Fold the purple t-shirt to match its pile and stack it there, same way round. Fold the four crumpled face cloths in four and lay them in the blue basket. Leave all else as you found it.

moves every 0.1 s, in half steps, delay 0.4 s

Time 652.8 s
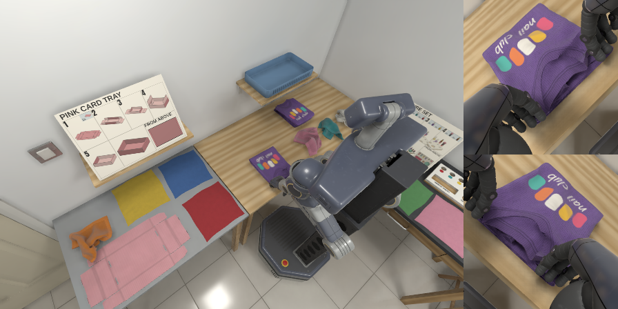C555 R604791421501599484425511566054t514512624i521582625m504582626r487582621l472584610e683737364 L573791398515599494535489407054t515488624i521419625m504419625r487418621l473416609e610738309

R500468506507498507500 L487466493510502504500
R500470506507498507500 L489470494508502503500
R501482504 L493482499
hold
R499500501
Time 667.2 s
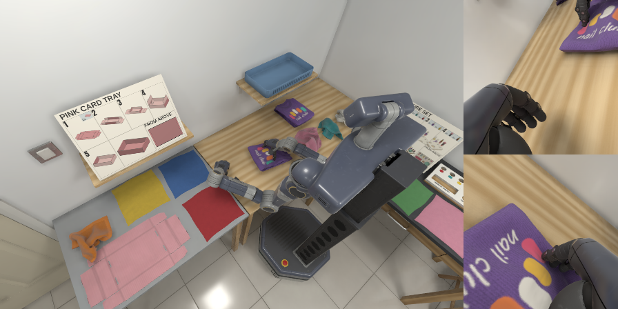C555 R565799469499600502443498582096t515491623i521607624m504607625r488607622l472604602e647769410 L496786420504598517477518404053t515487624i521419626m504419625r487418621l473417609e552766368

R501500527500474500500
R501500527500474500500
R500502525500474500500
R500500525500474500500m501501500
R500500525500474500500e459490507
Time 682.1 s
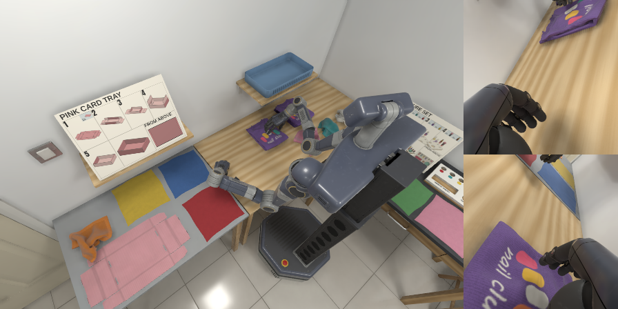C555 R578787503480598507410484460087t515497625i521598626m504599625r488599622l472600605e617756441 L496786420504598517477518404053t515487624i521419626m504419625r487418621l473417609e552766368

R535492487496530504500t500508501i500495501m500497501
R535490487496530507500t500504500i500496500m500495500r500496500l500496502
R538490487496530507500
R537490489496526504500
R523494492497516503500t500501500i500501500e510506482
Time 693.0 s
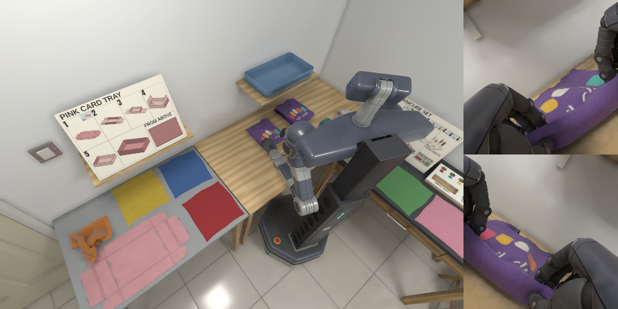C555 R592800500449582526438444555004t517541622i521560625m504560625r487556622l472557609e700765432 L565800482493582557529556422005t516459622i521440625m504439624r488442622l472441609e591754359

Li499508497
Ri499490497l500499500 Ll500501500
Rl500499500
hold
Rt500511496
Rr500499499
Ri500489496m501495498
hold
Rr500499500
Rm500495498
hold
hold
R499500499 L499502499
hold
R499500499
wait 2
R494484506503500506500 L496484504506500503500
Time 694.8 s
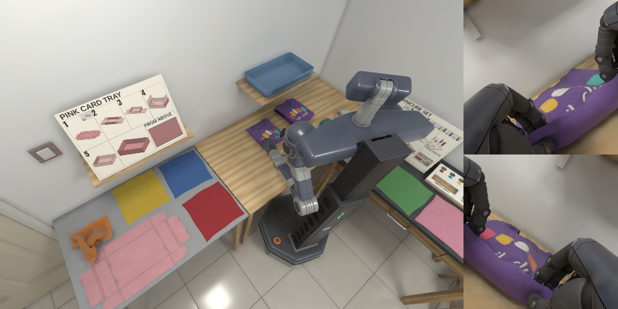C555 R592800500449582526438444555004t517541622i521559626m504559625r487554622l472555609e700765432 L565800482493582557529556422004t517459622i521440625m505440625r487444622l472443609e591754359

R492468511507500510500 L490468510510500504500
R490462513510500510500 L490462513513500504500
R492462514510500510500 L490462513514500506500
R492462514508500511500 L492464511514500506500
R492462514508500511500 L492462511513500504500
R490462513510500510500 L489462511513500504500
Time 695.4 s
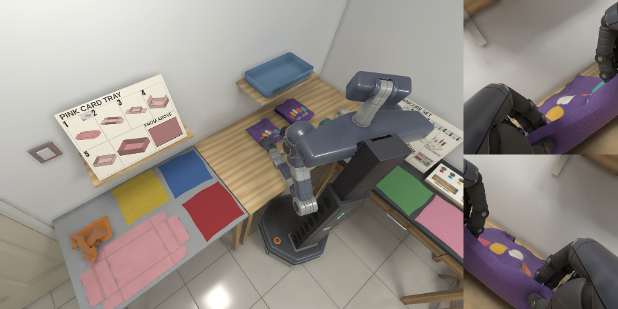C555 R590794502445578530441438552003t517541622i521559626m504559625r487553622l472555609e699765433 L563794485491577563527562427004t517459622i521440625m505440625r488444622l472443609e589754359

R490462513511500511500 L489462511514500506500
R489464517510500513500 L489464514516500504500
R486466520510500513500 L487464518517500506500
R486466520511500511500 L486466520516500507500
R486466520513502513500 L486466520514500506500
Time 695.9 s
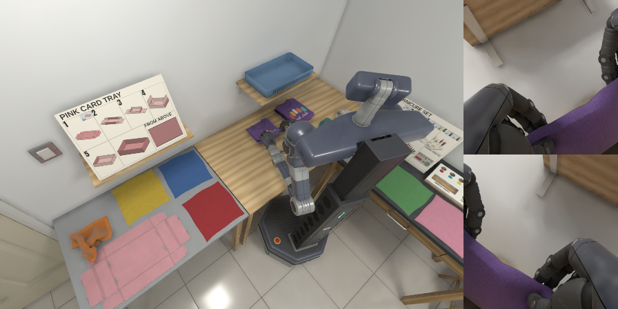C555 R587783507437568537448428546003t517541622i521559626m504559625r487553622l472555609e699765436 L560783489488568572524572435004t517459622i521440625m505440625r488444622l472443609e586755360

R489470517510502513500e482506504 L487472516513500504500
R492474514507500510500e477506494 L490476513510500504500
R492476511507500507500e470510484 L492478511510500504500
R492476511508500508500e458514472 L492476511511500503500
R492474514510500510500e442514459 L489476511511500503500
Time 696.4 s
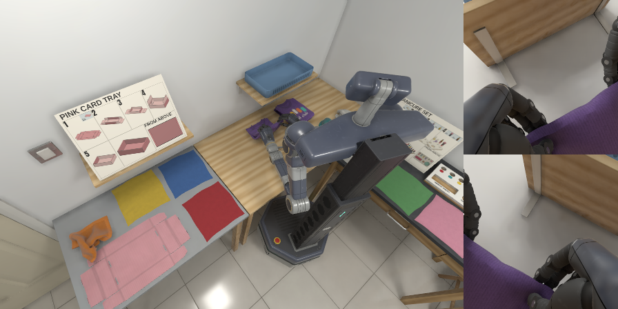C555 R583774513430557543457419539003t517541622i521559626m504559625r487553622l472555609e695766439 L556774494485558580520581445004t517459621i521440625m505440625r488444622l472443609e582758363

R492474514508500508500e421512446 L489474514511500506500
R490476513508500508500 L489474514511500506500
R487480513506500508500e378498438 L489474514513500504500
R486478514506500508500e402492467 L489472514513500504500
R489474517510500510500e431490490 L490472516514500506500
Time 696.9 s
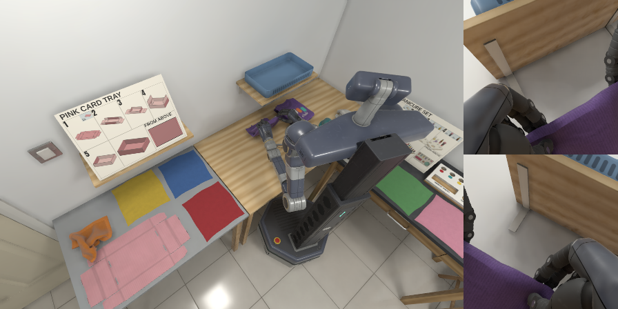C555 R580767517426548547464412532003t517541622i521559626m504559625r487553622l472555609e682769431 L553768499483549586517587454004t517459621i521440625m505440625r488444622l472443609e579761366

R492472517511500511500e443490500 L490472516514500506500
R492472514511500511500e448488504 L490474516514498506500
R490472513511500511500 L489472514517500506500
R490472516513500513500 L489474514517500506500
R490474516510500513500 L490474516516500507500
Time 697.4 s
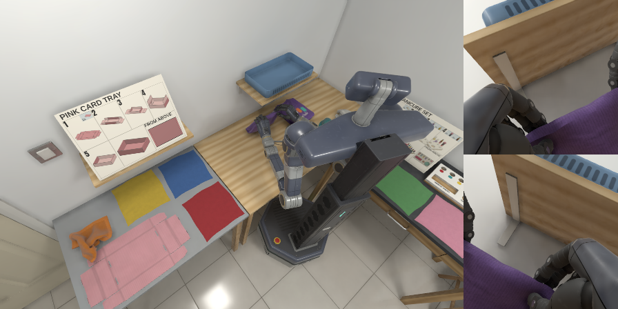C555 R577761522422538550471408526003t517541622i521559626m504559625r487553622l472555609e657767422 L550761503481538590513592464004t517459621i521440625m505440625r488444622l472443609e576763371

R490472516510500513500 L490472516514500506500
R493476513510500510500 L493476513513500504500
R497486506506500506500
R500496500 L500496500
hold
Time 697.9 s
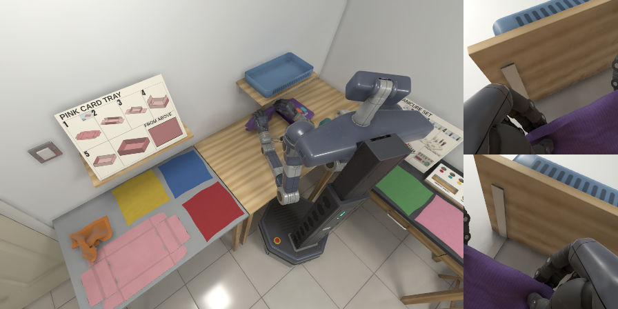C555 R573752527418522553483403515003t517541622i521559626m504559625r487553622l472555609e645764425 L546752508479522595508597479004t517459621i521440625m505440625r488444622l472443609e575766378

hold
hold
hold
R504498499
L503496497
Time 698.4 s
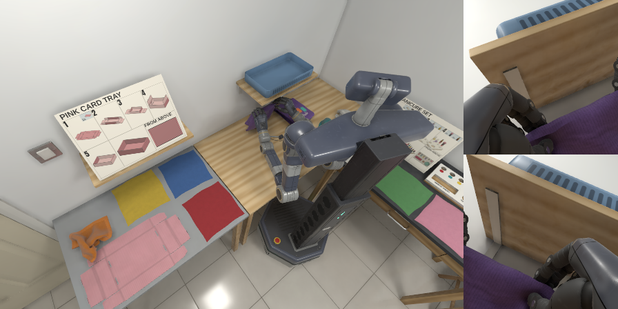C555 R573751527418521554484402514003t517541622i521559626m504559625r487553622l472555609e643763427 L546752509479521596508598480004t517459621i521440625m505440625r488444622l472443609e574766380

R503498497
hold
hold
hold
hold
hold
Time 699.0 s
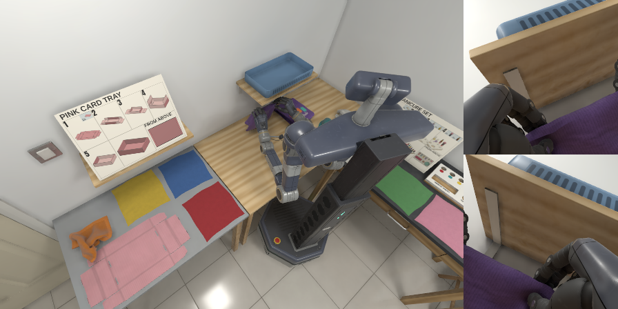C555 R573751527418521554484402514003t517541622i521559626m504559625r487553622l472555609e644763427 L546751509479521596508598480004t517459621i521440625m505440625r488444622l472443609e574766380

R501496499 L501498499501500501500
R503490500503500503500 L501490501503500503500
R504482504506500506500 L504482504507500504500
R504480507507500507500 L506478506508500503500
R504480504507500507500 L504480504508500503500
R504480504506500508500 L503480506510500504500
R504478504506500508500 L503480506510500504500
R504478507507500507500e480492508 L504480504508500503500
R506480506506500506500 L506480506508500503500
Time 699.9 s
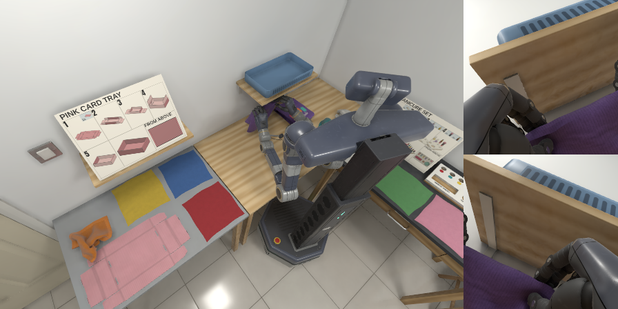C555 R573748529417515554488401510003t517541622i521559626m504559625r487553622l472555609e642763428 L547748510479516596505599485004t517459621i521440625m505440625r488444622l472443609e574767382

R511488508 L511486508
R518496513501500501500 L518494513
R523500517 L523498517
R525498520 L525498520
R527498521 L527498521
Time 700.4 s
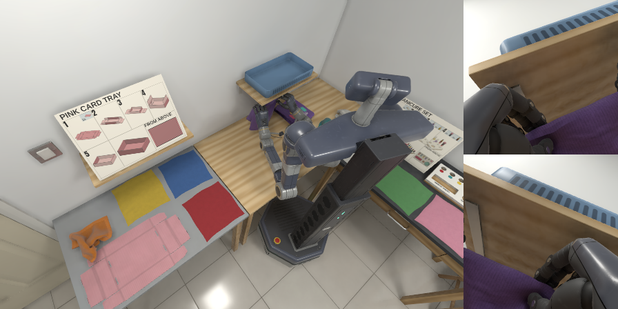C555 R575742531417508555494400505003t517541622i521559626m504559625r487553622l472555609e638761431 L548742512478507597502600493004t517459621i521440625m505440625r488444622l472443609e574768386

R528498523 L528498523
R530498524 L531498525
R534498525e494494525 L534500525
R535498527 L535498527
R535498530 L537498528
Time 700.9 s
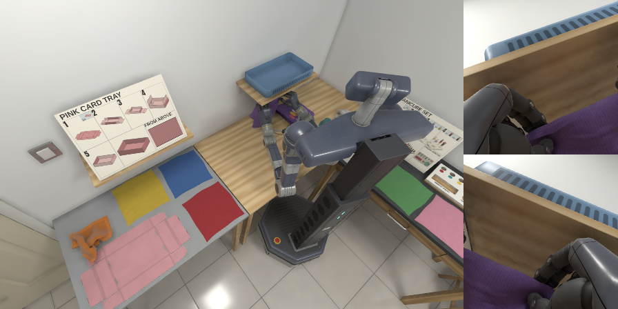C555 R581742537417507555494400505003t517541622i521559626m504559625r487553622l472555609e639761436 L554742518478507597502600493004t517459621i521440625m505440625r488444622l472443609e573769390

R537498531 L538498530
R540498531 L537498531
R540498531 L538498533
R540498531 L540498531
R540498531e499488538 L541498533
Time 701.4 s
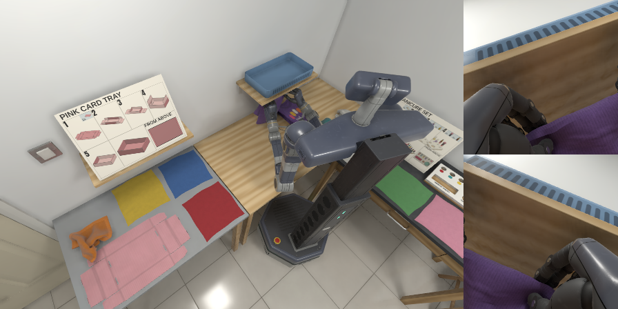C555 R591742545417507555495400505003t517541622i521559626m504559625r487553622l472555609e639760443 L564742526478507597502600493004t517459621i521440625m505440625r488444622l472443609e573770398

R540498534 L541498533
R540498534 L541498533
R541496533 L538498533
R540498531 L538498533
R538498533 L540496531
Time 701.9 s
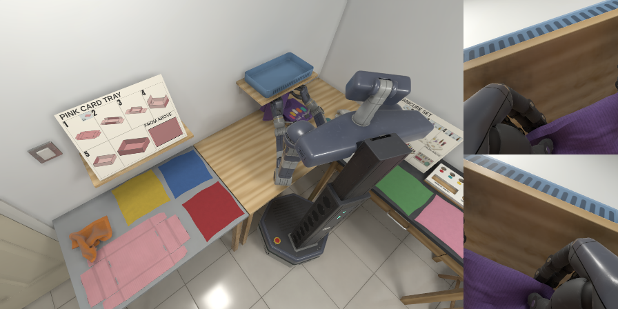C555 R601742554417507555495400505003t517541622i521559626m504559625r487553622l472555609e640758453 L574742536478507597502600493004t517459621i521440625m505440625r488444622l472443609e573769408

R538498533 L540498531
R538496530 L537498531
R537498528e513482541 L535498530
R534498528 L534498528
R533498527 L533498527
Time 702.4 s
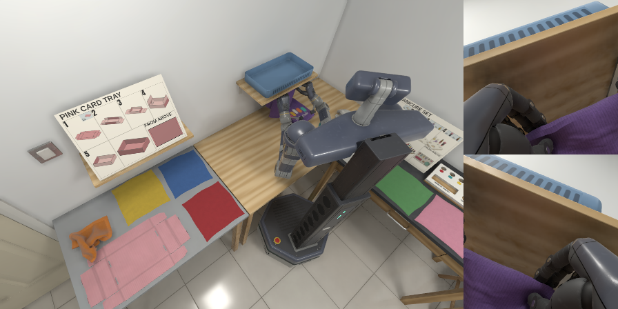C555 R612742564417507555495400505003t517541622i521559626m504559625r487553622l472555609e644755464 L585742545478507597502600493004t517459621i521440625m505440625r488444622l472443609e576768419

R533498527 L531498525
R530496524 L530498524
R528498523 L528498523
R525496520 L525496520
R524498518 L524498518
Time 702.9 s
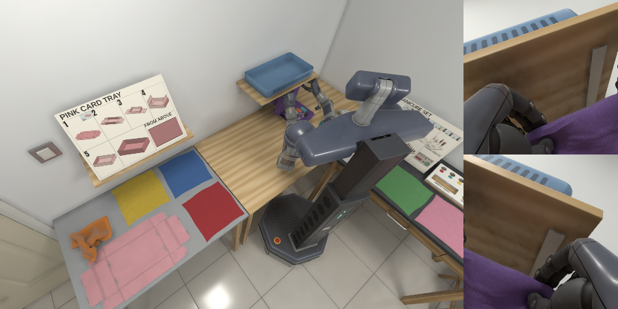C555 R622742572417507555495400505003t517541622i521559626m504559625r487553622l472555609e649751474 L595742554478507597502600493004t517459621i521440625m505440625r488444622l472443609e580764429

R520498517 L520498517
R517498514 L517498514
R508496506 L511498506
hold
hold
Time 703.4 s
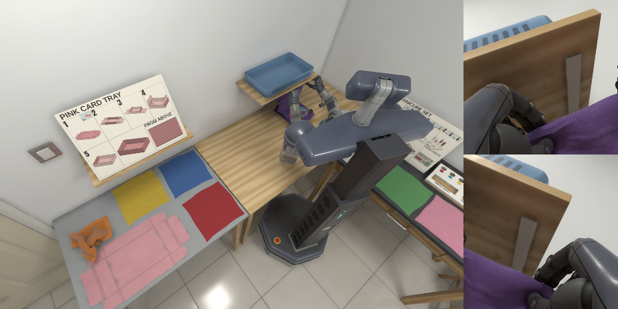C555 R628742578417507555495400505003t517541622i521559626m504559625r487553622l472555609e655747482 L601742560478507597502600493004t517459621i521440625m505440625r488444622l472443609e584760436

R499498496
R500498497 L497498497
hold
R499496496 L497498497
L496498496
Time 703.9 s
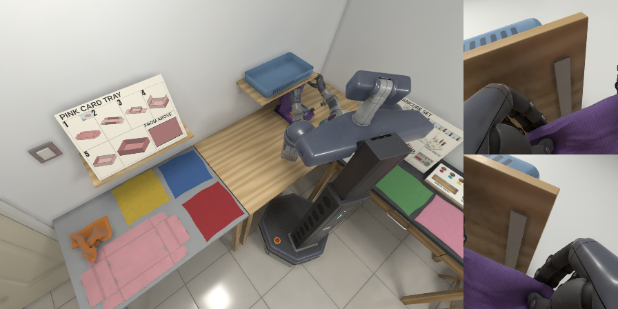C555 R630742580417507555495400505003t517541622i521559626m504559625r487553622l472555609e656746483 L603742561478507597502600493004t517459621i521440625m505440625r488444622l472443609e585760437

hold
L497498497
hold
hold
R497496497
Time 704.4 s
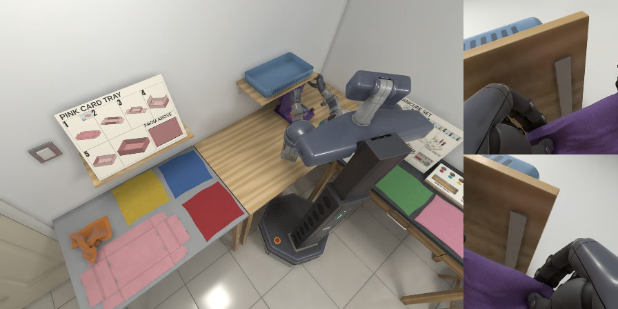C555 R630742580417507555495400505003t517541622i521559626m504559625r487553622l472555609e656746483 L603742561478507597502600493004t517459621i521440625m505440625r488444622l472443609e585760437

L499496499
R494494503 L494494503
R492494506 L492494506
R492492508 L492494508
R493492507 L492494508
hold
R499498499
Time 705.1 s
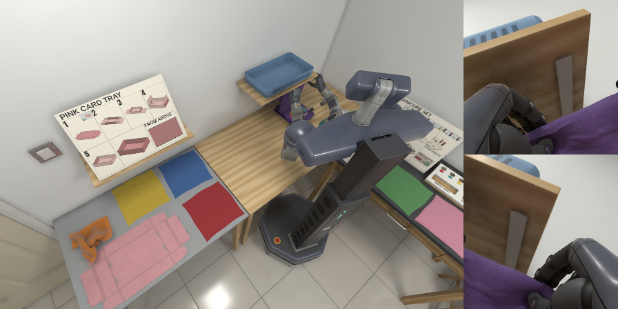C555 R629741581417507555495400505003t517541622i521559626m504559625r487553622l472555609e656746484 L602741563478507597502600493004t517459621i521440625m505440625r488444622l472443609e585759438

hold
hold
hold
hold
R497498494
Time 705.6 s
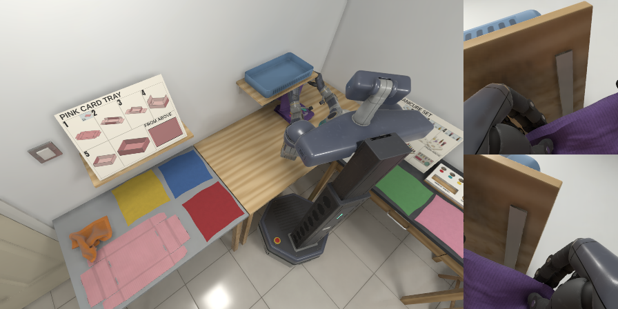C555 R628741582417507555495400505003t517541622i521559626m504559625r487553622l472555609e657744485 L601741564478507597502600493004t517459621i521440625m505440625r488444622l472443609e585759439

hold
hold
hold
hold
B506502500
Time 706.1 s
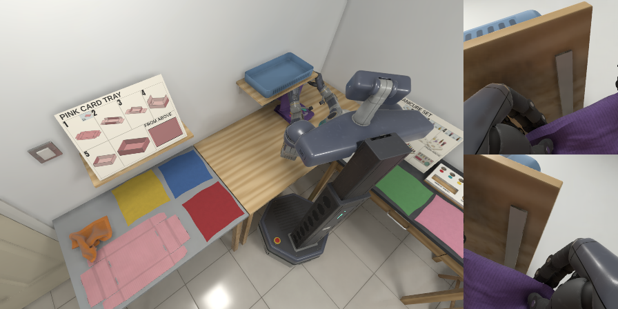C555 R628741582417507555495400505003t517541622i521559626m504559625r487553622l472555609e657745485 L601741564478507597502600493004t517459621i521440625m505440625r488444622l472443609e585759439

B517506500
B529510500
B534511500
R493502504 B531510500
B520507500
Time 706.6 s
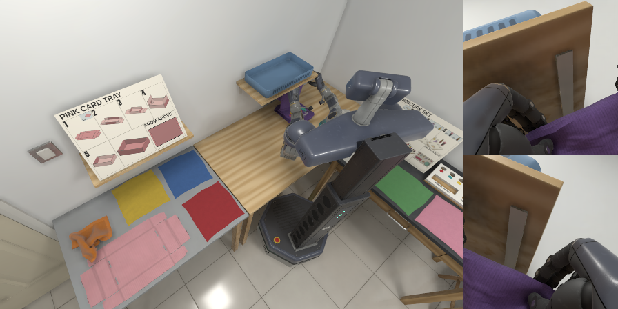C555 R627740584417507555495400505003t517541622i521559626m504559625r487553622l472555609e655745487 L600740565478507597502600494004t517459621i521440625m505440625r488444622l472443609e583759442

hold
hold
hold
hold
hold
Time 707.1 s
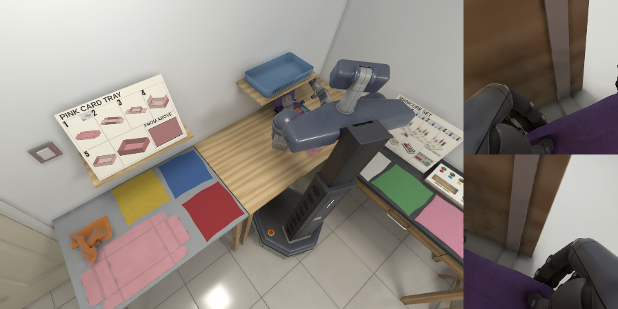C555 R618741597417507555494400505003t517541622i521559626m504559625r487553622l472555609e647745498 L591741578478507597502600493004t517459621i521440625m505440625r488444622l472443609e575759453

hold
hold
hold
hold
hold
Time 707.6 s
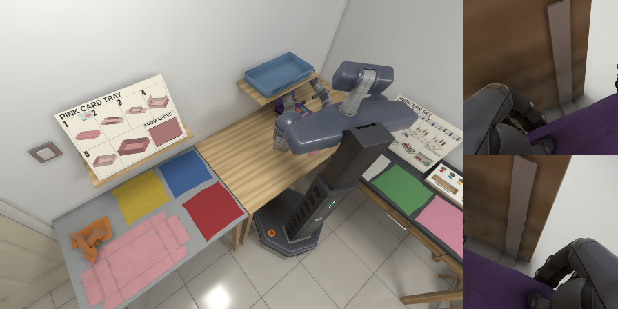C555 R618741596417507555495400505003t517541622i521559626m504559625r487553622l472555609e647744498 L591741578478507597502600493004t517459621i521440625m505440625r488444622l472443609e575758453

hold
hold
hold
hold
hold
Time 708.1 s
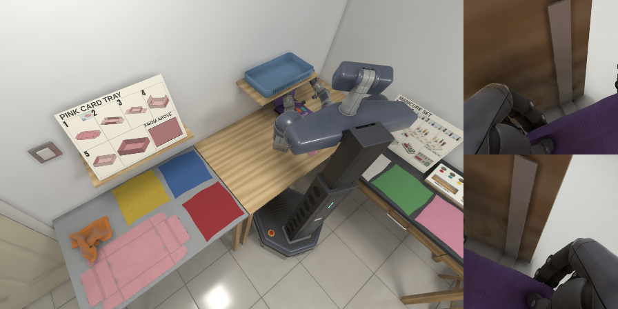C555 R619741596417507555495400505003t517541622i521559626m504559625r487553622l472555609e647745498 L592741577478507597502600493004t517459621i521440625m505440625r488444622l472443609e575759453

hold
hold
hold
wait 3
R497490500
R494484503499500499500 L500498494499500499500
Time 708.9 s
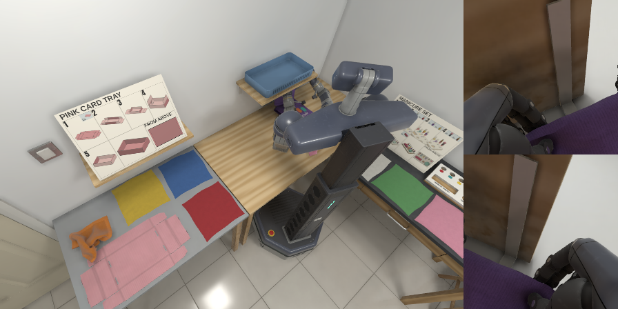C555 R619741596417507555495400505003t517541622i521559626m504559625r487553622l472555609e647745498 L592741577478507597502600493004t517459621i521440625m505440625r488444622l472443609e575759453

R494482503
R496482501 L500498494499500499500
R496488501501500499500
hold
R499498496 L500498497
R501498493 L501498496
R508500483499500499500 L507498484499500499500
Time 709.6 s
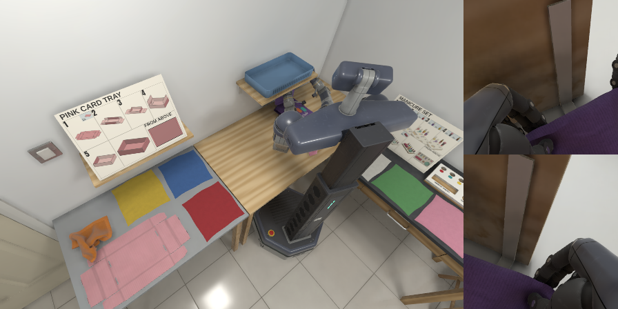C555 R618737597417508555494400506003t517541622i521559626m504559625r487553622l472555609e647744499 L592741577479509597503600492004t517459621i521440625m505440625r488444622l472443609e575759452

R514502472497500497500 L514500475496500499500
R517504466497500497500 L518500470
R520502466497500497500 L517500469496500499500
R521504467497500497500 L517502472
R520504469497500497500 L517500472496500499500
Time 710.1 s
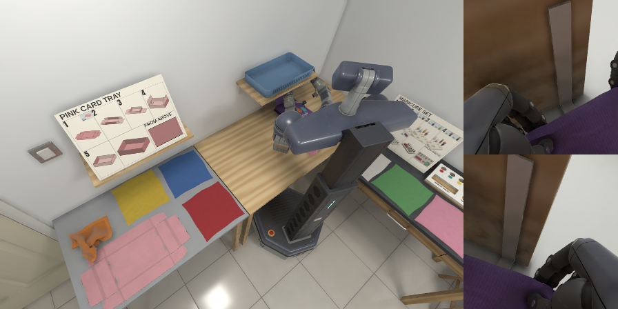C555 R619738595417510555493400506003t517541622i521559626m504559625r487553622l472555609e645746496 L593741575479510597504599491004t517459621i521440625m505440625r488444622l472443609e576760449

R517508469496498496500 L517504472494500497500
R517510469496498493500e499514482 L517506472493500496500
R518512470496500493500e499514482 L516508473492500497500
R518512470494500494500e501514479 L516506473492500497500
R516512470493500493500 L516506473493500496500
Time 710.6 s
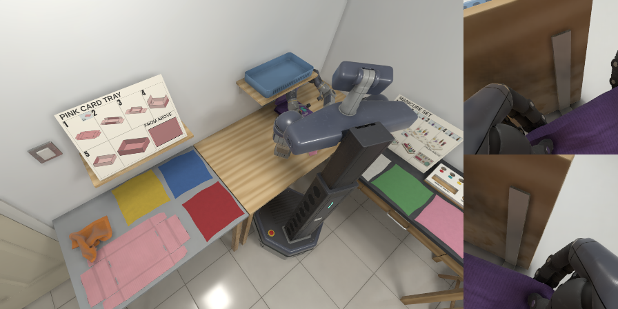C555 R625740587417514554490401509003t517541622i521559626m504559625r487553622l472555609e645753488 L598742568479514597505599486004t517459621i521440625m505440625r488444622l472443609e577763443

R516512470493500493500 L516508473492500497500i500509498
R516514473494500492500 L514512475492500497500
R514514477494500492500 L514512477490500496500
R513516479493500493500 L511516480490498496500t500491497m500504499r500501499
R511516480492500492500 L511516480490500496500t500490497i499509497l501501500
